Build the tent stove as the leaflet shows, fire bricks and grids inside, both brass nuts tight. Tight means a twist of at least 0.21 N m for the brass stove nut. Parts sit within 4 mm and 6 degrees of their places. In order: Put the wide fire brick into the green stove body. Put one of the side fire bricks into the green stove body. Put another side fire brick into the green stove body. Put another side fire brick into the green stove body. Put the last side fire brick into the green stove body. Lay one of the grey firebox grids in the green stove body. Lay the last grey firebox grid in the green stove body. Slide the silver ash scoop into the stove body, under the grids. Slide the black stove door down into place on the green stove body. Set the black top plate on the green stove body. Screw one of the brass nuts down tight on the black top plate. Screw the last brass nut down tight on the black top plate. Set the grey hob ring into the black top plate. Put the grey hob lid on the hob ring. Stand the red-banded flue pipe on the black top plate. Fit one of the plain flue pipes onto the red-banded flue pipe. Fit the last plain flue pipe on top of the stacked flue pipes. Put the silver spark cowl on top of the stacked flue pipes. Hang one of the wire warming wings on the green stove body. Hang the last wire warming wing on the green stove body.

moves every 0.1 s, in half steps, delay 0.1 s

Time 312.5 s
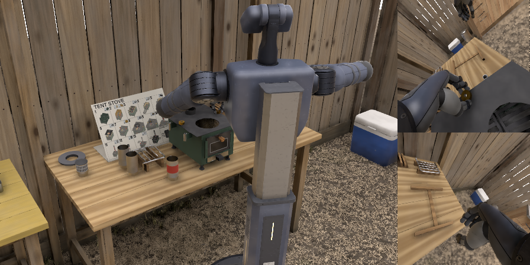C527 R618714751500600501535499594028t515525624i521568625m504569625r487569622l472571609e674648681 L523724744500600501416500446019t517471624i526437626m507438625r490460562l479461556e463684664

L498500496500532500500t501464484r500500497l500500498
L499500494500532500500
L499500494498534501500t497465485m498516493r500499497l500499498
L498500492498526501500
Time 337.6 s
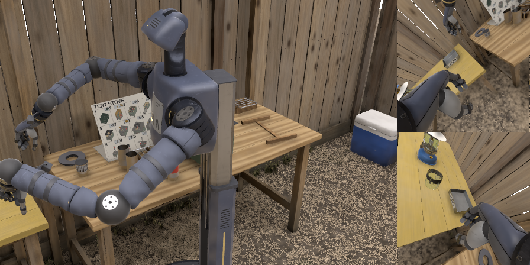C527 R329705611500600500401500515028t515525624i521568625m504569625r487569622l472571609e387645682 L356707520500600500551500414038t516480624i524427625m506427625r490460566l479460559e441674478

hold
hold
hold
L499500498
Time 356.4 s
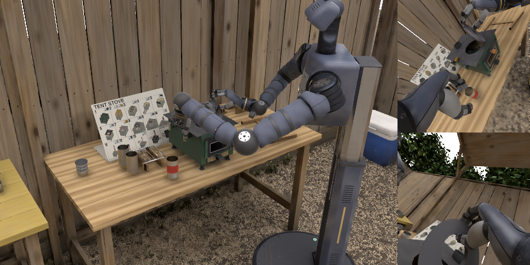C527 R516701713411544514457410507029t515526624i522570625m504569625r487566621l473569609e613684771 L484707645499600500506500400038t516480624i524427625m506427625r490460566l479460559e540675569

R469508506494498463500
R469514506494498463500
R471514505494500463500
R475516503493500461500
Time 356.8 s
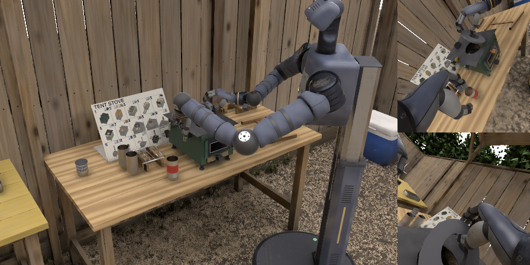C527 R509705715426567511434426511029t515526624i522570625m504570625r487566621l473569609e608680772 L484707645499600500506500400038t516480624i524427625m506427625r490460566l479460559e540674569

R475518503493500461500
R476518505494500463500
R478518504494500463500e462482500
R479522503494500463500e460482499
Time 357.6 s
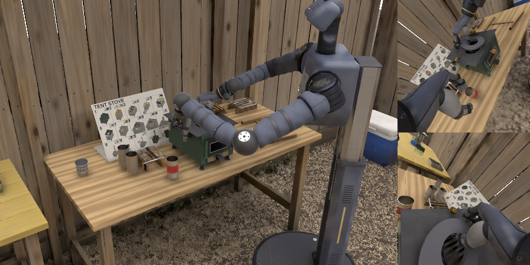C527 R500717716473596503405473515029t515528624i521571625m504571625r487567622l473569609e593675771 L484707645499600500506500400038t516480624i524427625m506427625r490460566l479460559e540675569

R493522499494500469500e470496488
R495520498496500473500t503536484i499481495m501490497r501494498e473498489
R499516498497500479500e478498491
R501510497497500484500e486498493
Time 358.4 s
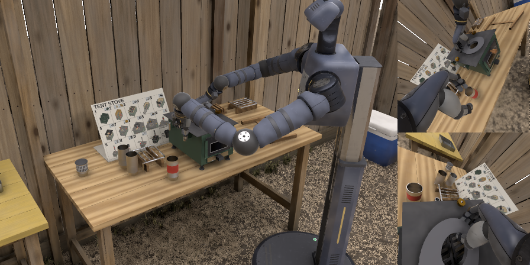C527 R498724717499600499401499515029t515529624i521572625m505572626r487568622l473569609e584674767 L484707645499600500506500400038t516480624i524427625m506427625r490460566l479460559e540675569

R505500497t502527490i499485496m500491498r501496499
Rt501510497i500495499m500497499r500498500
Rt500499500i500501500m500501500r500501500l500501500
Rt500498500i500502500m500502500r500502500l500503500
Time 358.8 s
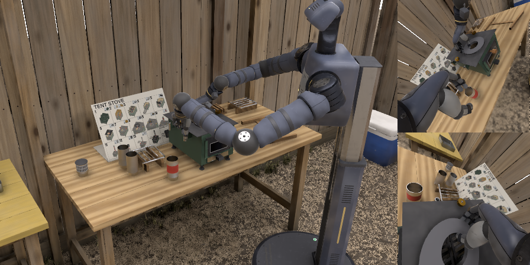C527 R498724716499600499401499515030t515528624i521574625m505573626r487569622l473569609e585674767 L484707645499600500506500400038t516480624i524427625m506427625r490460566l479460559e540674569

Rt500497500i500502500m500503500r500503499l500504500
Rt500495500i500503500m500503500r500504500l500505500
Rt500489500i500507500m500507499r500508500l500509500
Ri500508499m499505499l500507500
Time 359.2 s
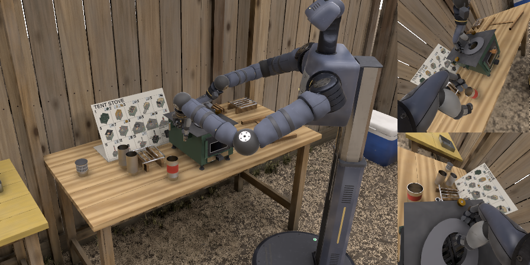C527 R499724716499600499401499515038t515524624i521578626m505577626r487572622l473574609e585674767 L484707645499600500506500400038t516480624i524427625m506427625r490460566l479460559e540674569

Rt500494500i500503500m499502500
Ri500497500m499497500
Ri500494500m500496500
R500498500
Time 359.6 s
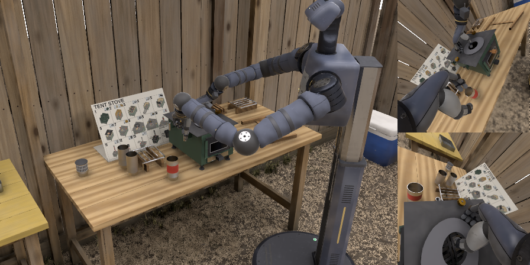C527 R499724716499600499401499516049t515516624i521581625m504579625r487578622l473580609e585674767 L484707645499600500506500400038t516480624i524427625m506427625r490460566l479460559e540675569

R500494500
R500476500
R500454500
R500432500
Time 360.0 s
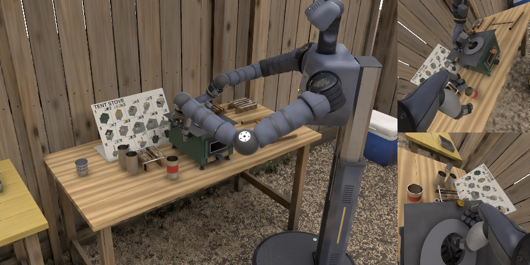C527 R499721716499600499401499516046t515516624i521577625m504577625r487578622l473580609e584674767 L484707645499600500506500400038t516480624i524427625m506427625r490460566l479460559e540675569

R501422502
R501432502
R500450500
R499472498
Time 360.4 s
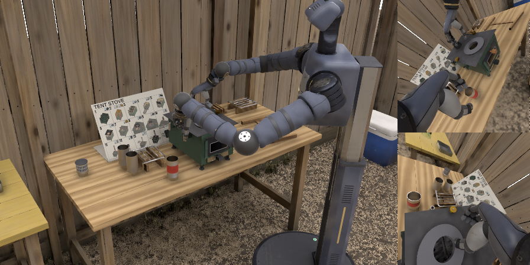C527 R499706716499600499401499516046t515516624i521577625m504577625r487578622l473580609e583669768 L484707645499600500506500400038t516480624i524427625m506427625r490460566l479460559e540674569

R500492500
hold
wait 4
R498500501
hold
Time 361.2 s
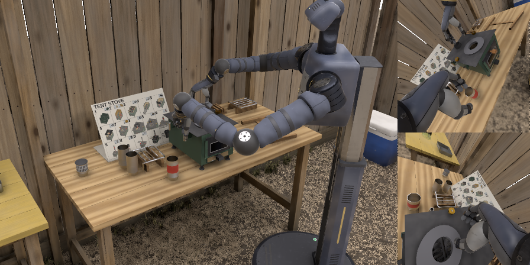C527 R499704716499600499401499516046t515516624i521577625m504577625r487578622l473580609e582668769 L484707645499600500506500400038t516480624i524427625m506427625r490460566l479460559e540674569

R499500498
hold
hold
B507500496
B520500489
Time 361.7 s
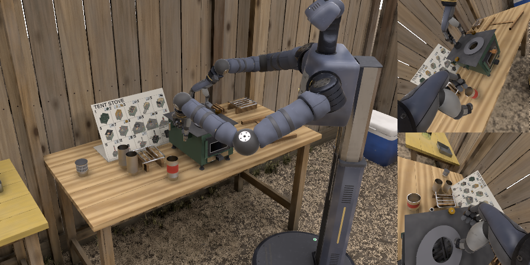C527 R498704716499600499401499516046t515516624i521577625m504577625r487578622l473580609e582668768 L484707645499600500506500400038t516480624i524427625m506427625r490460566l479460559e540674569

B535499481
B546499474
R490508507 L489506505 B555499470
B559498468
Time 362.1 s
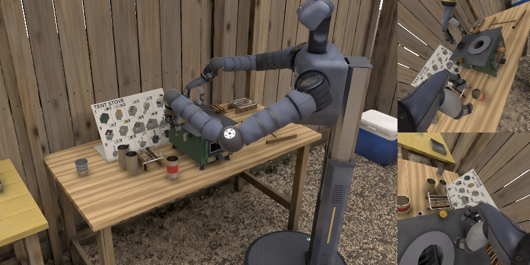C527 R490704725499600499402499521046t515516624i521577625m504577625r487578622l473580609e575668772 L472706654499600500501500400038t516480624i524427625m506427625r490460566l479460559e523675575

B560498466
B557498469
B551499473
L502500499 B540499478
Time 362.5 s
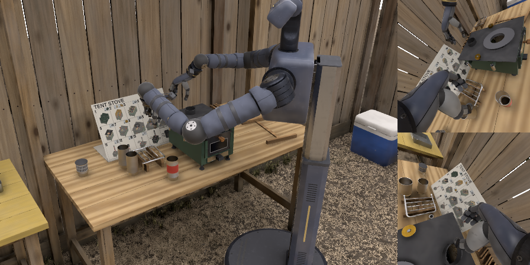C527 R472704743499600499405499530046t515516624i521577625m504577625r487578622l473580609e563668781 L448707674499600500491500400038t516480624i524427625m506427625r490460566l479460559e491674590

B528499485
R506494495 B514500493
L509494496 B503500506
B499500523
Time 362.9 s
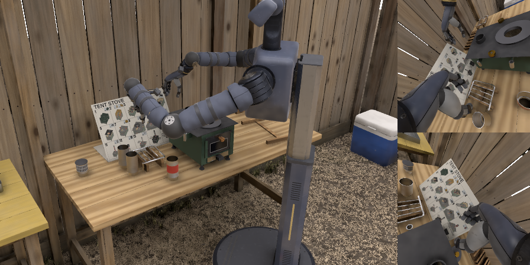C527 R464705752499600498406500535046t515516624i521577625m504577625r487578622l473580609e557668786 L436707685500600500486500401038t516480624i524427625m506427625r490460566l479460559e476674599

R504496494 L503496492 B499500541
B500500553
R493504494 B500500556
B500500549
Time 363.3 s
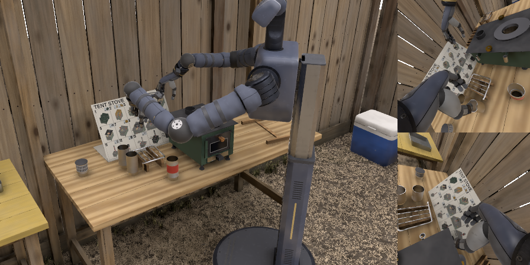C527 R455704738499600498403499525046t515516624i521577625m504577625r487578622l473580609e543668782 L435706668499600500497500400038t516480624i524427625m506427625r490460566l479460559e483674587

R503498501 B500500535
B500500516
R503500507 L503500505
L499502507
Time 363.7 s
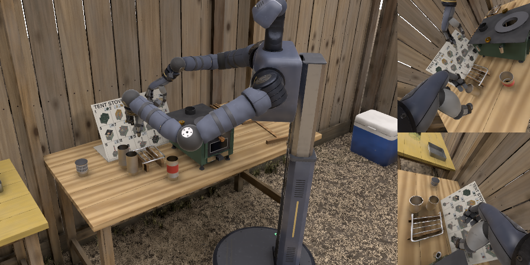C527 R447704723499600499401499514046t515516624i521577625m504577625r487578622l473580609e529668777 L434706651499600500508500400038t516480624i524427625m506427625r490460566l479460559e491675577

hold
hold
R501498497
L501498497
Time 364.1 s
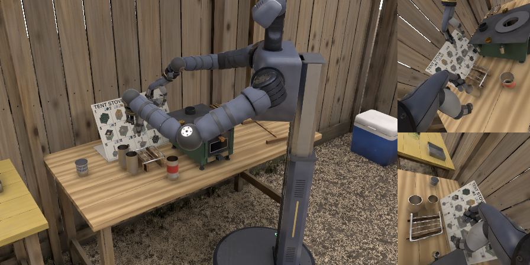C527 R447704724499600499401499514046t515516624i521577625m504577625r487578622l473580609e530668777 L434707653499600500508500400038t516480624i524427625m506427625r490460566l479460559e490675577

hold
hold
hold
hold
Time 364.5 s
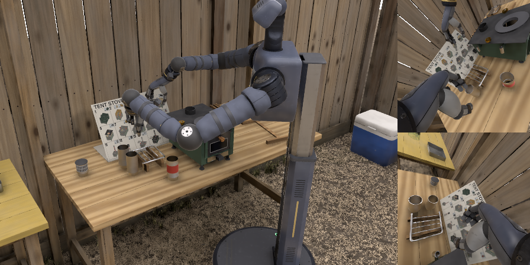C527 R447704724499600499401499514046t515516624i521577625m504577625r487578622l473580609e530668777 L434707653499600500508500400038t516480624i524427625m506427625r490460566l479460559e490674577

Rt500498501i500503501m500501500r500499500
Rt500490501i501512502m500508501r501488496l500495500
Rt500480500i502518501m501518501r502470480l504474492
Rt500476498i502523498m502524500r502466460l506461474
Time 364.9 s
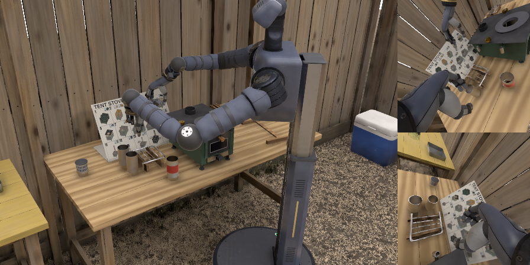C527 R447704724499600499401499514053t515513625i521582626m504580626r487575621l473579609e530668777 L434707652499600500508500400038t516480624i524427625m506427625r490460566l479460559e490674577

Rt500482498m502520499r502476456l505469458
Rt500490498i501509498r500493469l502486461
Rr501499488l500499478
Rl500500492
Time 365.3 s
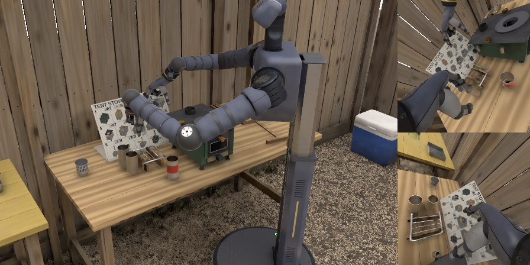C527 R447704724499600499401499514096t515489623i523605624m506605626r490540573l479538569e530668777 L434707652499600500508500400038t516480624i524427625m506427625r490460566l479460559e490674577

Rt500508501i500497501m500497500r501500496l500500497
R499506507500492500500t500517502i500489501m500488500
R496512520500484500500t500516501i500489501
R495520531500476500500t500513500i500489500m500488500
